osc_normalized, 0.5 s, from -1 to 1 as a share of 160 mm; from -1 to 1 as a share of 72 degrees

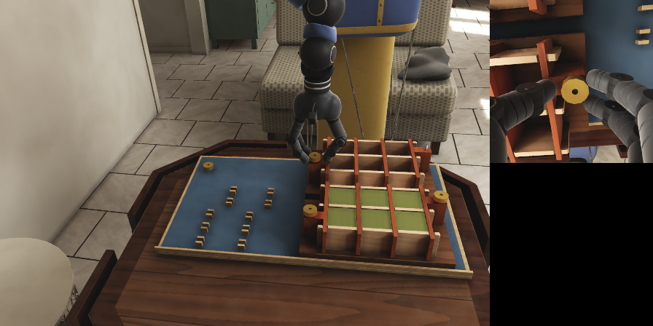R 837 -157 871, 0 0 -100, -18 -98 0, 30, tips 0 -27 177, 15 25 178, -15 25 178. Camera 1769 -151 1493, -81 -16 -57, -14 99 -8

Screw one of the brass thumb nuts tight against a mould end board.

[-0.016, -0.008, 0.006, -0.002, 0.000, 0.769, 0.61, 0.000, 0.000, 0.000, 0.000, 0.000, 0.000, 0.000, 0.000, 0.000]
